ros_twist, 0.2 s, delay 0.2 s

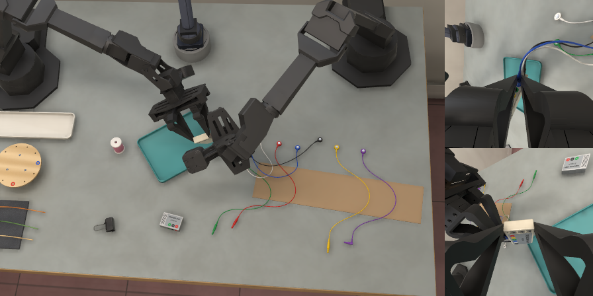R 339 32 140, 49 44 -75, 5 -88 -48, 39. L 335 81 120, -56 -25 -79, 71 34 -62, 5. Camera 1062 192 1541, -44 -7 -90, 2 100 -9

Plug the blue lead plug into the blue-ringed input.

right_twist: {linear: {x: 0.000, y: 0.000, z: 0.000}, angular: {x: 0.00, y: 0.00, z: 0.00}}
right_gripper: {position: 0.035}
left_twist: {linear: {x: 0.000, y: -0.003, z: -0.002}, angular: {x: 0.01, y: 0.00, z: 0.01}}
left_gripper: {position: 0.000}
